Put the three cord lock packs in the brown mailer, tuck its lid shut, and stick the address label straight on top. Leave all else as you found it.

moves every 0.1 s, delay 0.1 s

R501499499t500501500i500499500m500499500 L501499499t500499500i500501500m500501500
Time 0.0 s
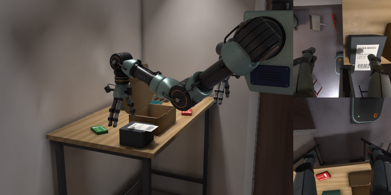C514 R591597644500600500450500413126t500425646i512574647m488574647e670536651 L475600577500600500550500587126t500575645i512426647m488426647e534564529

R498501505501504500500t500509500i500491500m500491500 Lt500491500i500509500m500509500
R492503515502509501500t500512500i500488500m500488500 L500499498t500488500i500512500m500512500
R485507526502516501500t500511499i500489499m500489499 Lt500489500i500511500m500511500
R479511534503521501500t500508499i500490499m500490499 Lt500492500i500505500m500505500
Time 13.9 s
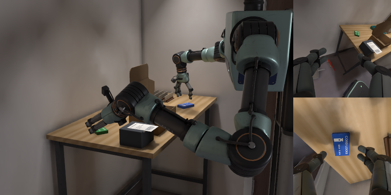C514 R555616741514598511438500579078t500452645i512547646m488547646e596544674 L466582507457551574579481559078t500548646i512453647m488453647e559577431

hold
hold
R502510499t500503500i500498500m500498500
R504520500t500506500i500495500m500495500
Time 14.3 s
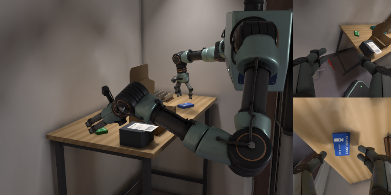C514 R555616741514598511438500579078t500452645i512547646m488547646e597543674 L466581507457551575579481559078t500548646i512453647m488453647e559577431

R504523500i500495500m500495500
R503519501t500504500i500495500m500495500
R504517500t500504500i500495500m500495500
R503513500t500504500i500495500m500495500
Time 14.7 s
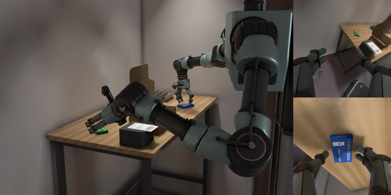C514 R556626742514599510438500579067t500458645i512542646m488542646e593549672 L465582507457551574579481559078t500548646i512453647m488453647e559577431

R502507500t500505500i500495500m500495500
Rt500505500i500495500m500495500
Rt500505500i500495500m500495500
Rt500505500i500495500m500495500
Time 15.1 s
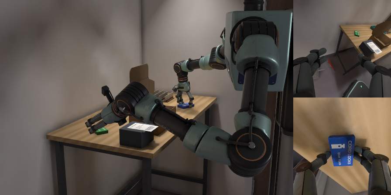C514 R557629742514599511438500579056t500463645i512536646m488536647e591551671 L465582507457551575579481559078t500548646i512453647m488453647e559577431

Rt500501500i500495500m500499500
Rt500503500i500498500m500498500
Rt500508498i500495499m500494499
Rt500514497i500491498m500490498
Rt500514497m500490498
Rt500514497i500489498m500489498
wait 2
R498486497
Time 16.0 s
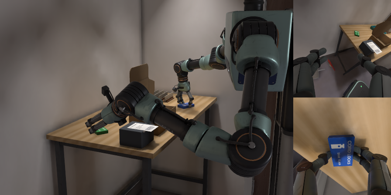C514 R557629742514598511438500579051t500466645i512534646m488534646e591551671 L466582507457551574579481559078t500548646i512453647m488453647e559577431

R494474494500498500500
R486468484500494500500
R477467472500491500500
R470465464500488500500
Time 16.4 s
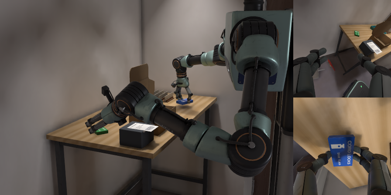C514 R553621739513598512435500576050t500466645i512534646m488534646e597546673 L466581507457551575579481559078t500548646i512453647m488453647e559577431

R467463462499487500500
R466461461499486500500
R469461462499486500500
R472460462499485501500
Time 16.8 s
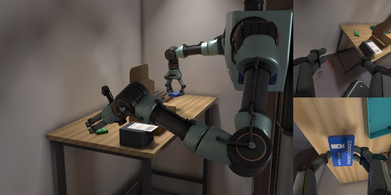C514 R539605723511598514422500562050t500466645i512534646m488534646e601534677 L466582507457551574579481559078t500548646i512453647m488453647e559577431

R474457461499484501500
R477456460499484500500
R479454460500483500500
R482456461500482500500
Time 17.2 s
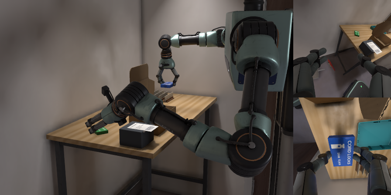C514 R527587706507598516409500542050t500466645i512534646m488534646e600527678 L466581507457551574579481559078t500548646i512453647m488453647e559577431

R484458459499481500500
R489469457499479500500
R494480455500475500500
R497492455500471500500
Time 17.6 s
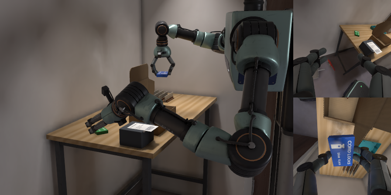C514 R519571688502598517401500513050t500466645i512534646m488534646e595534677 L465582507457551574579481559078t500548646i512453647m488453647e559577431

R498502458499469500500
R497515464499466500500
R494526469499462500500
R492531472499459500500
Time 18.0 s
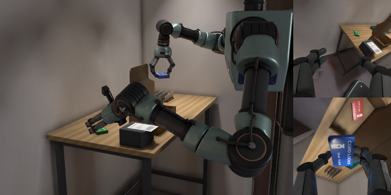C514 R517572670494598517406500466050t500466645i512534646m488534646e596534677 L466581507457551575579481559078t500548646i512453647m488453647e559577431

R491533473499458500500
R491534473500457500500
R490533473500458501500
R486531472500460501500
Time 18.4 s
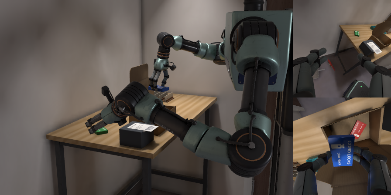C514 R513586658486599510444500417050t500466645i512534646m488534646e596549672 L465582507457551574579481559078t500548646i512453647m488453647e559577431

R482528473500463500500
R482524475500469500500
R484518480501476500500
R490509488501486500500
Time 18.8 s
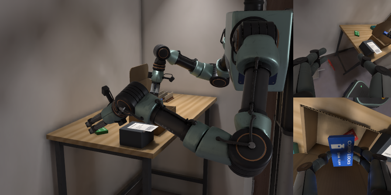C514 R506599646483598500496499400050t500466645i512534646m488534646e588573655 L465582507457551574579481559078t500548646i512453647m488453647e559577431

R497503495500494500500
hold
hold
hold
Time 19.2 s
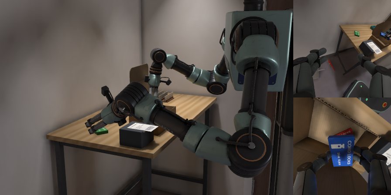C514 R503602643483599498510500400050t500466645i512534646m488534646e585578649 L465582507457551575579481559078t500548646i512453647m488453647e559577431

hold
hold
R501499501
hold
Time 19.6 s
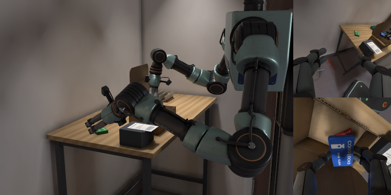C514 R503602643483599498509500400050t500466645i512534646m488534646e585578649 L465582507457551575579481559078t500548646i512453647m488453647e559577431

hold
hold
R501510499
R500522499
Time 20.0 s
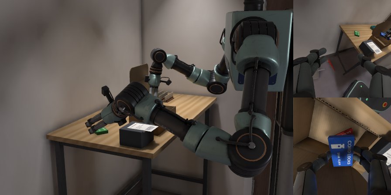C514 R503603643483599498509500400050t500466645i512534646m488534646e585577650 L465582507457551575579481559078t500548646i512453647m488453647e559577431

R500530499
R501533500
R502530500
R501523500
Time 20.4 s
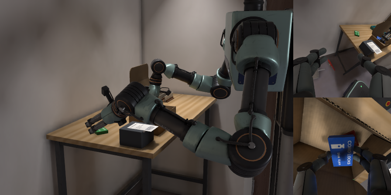C514 R503616643483599498509500400050t500466645i512534646m488534646e588582644 L465582507457551575579481559078t500548646i512453647m488453647e559577431

R501517500
R501512500
R501506500
hold
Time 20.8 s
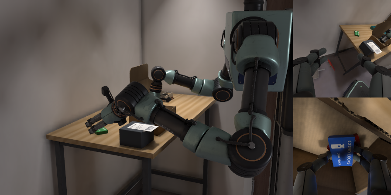C514 R503624643483599498509500400050t500466645i512534646m488534646e590584641 L465582507457551575579481559078t500548646i512453647m488453647e559577431

hold
hold
R501500500t500507499i500495499m500495499 L499501486497498497500
Rt500499500i500499500m500499500 L496503470494495494500
R501500499t500498500i500502500m500502500 L493504455492492492500
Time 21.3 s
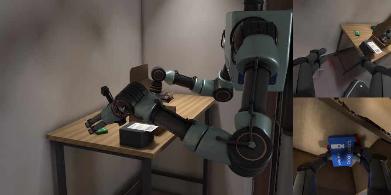C514 R503624643483599498509500400051t500466645i512534646m488534646e590585640 L465582505457553573578481560078t500548646i512453647m488453647e559575429

R501498499t500498500i500503500m500503500 L492505445490490490500
R501490499t500497500i500504500m500504500 L491506440488489489500
R501480500t500495500i500505500m500505500 L490506441488489489500
R500469501 L490506441488489488500
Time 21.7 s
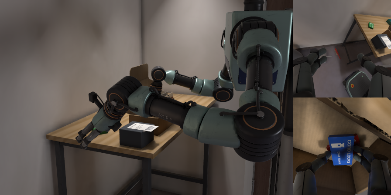C514 R503623643483599498509500400057t500463645i512537646m488537646e590584641 L461585482457569558565480573078t500548646i512453647m488453647e558556413

R501462500499501500500 L490506441488489489500
R505464493496504498500 L490506440488489489500
R510472485493507496500 L491506441488489489500
R515477473487513492500 L491507440488489488500
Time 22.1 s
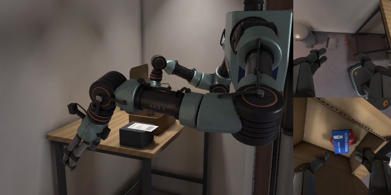C514 R503608642484599496507497400064t500459645i512540646m488540646e587580647 L456589454462585537549484586078t500548646i512453647m488453647e555547410

R521481462481518489500 L490507440488489488500
R524482457478520487500 L489507442488489489500
R526482456477521487500 L490507446488490489500
R527482455477522487500 L493506457490492491500
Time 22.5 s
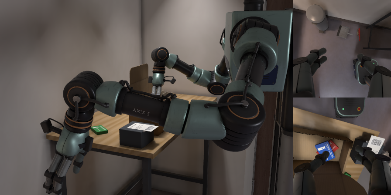C514 R512599626495597475481474405065t500459645i512540646m488540646e586578649 L452592427474595517531492595078t500548646i512453647m488453647e545553416

R528482455477522486500 L496504471492494494500
R528482455476522486500 L499501485495497497500
R526483457477521487500
R522486465481517490500
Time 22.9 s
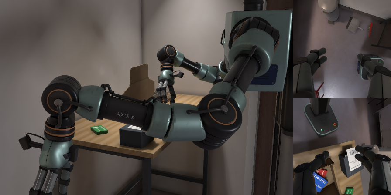C514 R523591605500584445445454430065t500459645i512540646m488540646e595572656 L450594413483598505522499598078t500548646i512453647m488453647e537555422

R516490474486512493500 L500499501
R508495487492507496500
R502498496
hold
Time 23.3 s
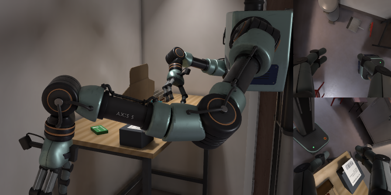C514 R530587594497571430428450452065t500459645i512540646m488540646e604564663 L450594413483598504522500598078t500548646i512453647m488453647e536555423

R501500500499500500500
hold
hold
hold
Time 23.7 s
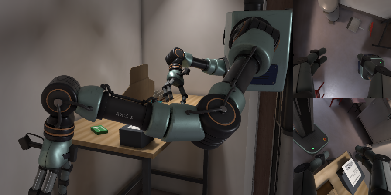C514 R530587593497570429428449453065t500459645i512540646m488540646e604563663 L449594413483598504522500598078t500548646i512453647m488453647e536555423

R502500501 L501498501
hold
hold
hold
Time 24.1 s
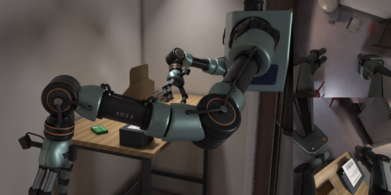C514 R530587593497570429428449453065t500459645i512540646m488540646e605563663 L449594413483598504522500598078t500548646i512453647m488453647e536555423

B500499498
B500494490
B500488479
B501481468
B501475459
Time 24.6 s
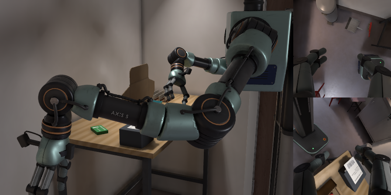C514 R532587597495571430426450455065t500459645i512540646m488540646e609563665 L446595419483598505525499597078t500548646i512453647m488453647e533555427

B500469449
R502500503 B500465442
B500461434
B500458429
